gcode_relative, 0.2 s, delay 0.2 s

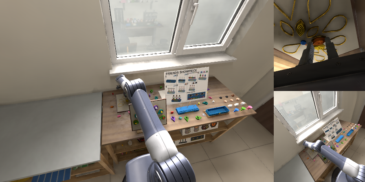R 677 72 38, -8 -34 -94, 97 -24 0, 30. Base. Camera 22 140 785, 69 -12 -71, -17 -98 0

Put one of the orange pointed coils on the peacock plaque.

G91 G1 X0.2 Y-0.1 Z-0.6 A0.0 B0.0 C0.0 S23.8
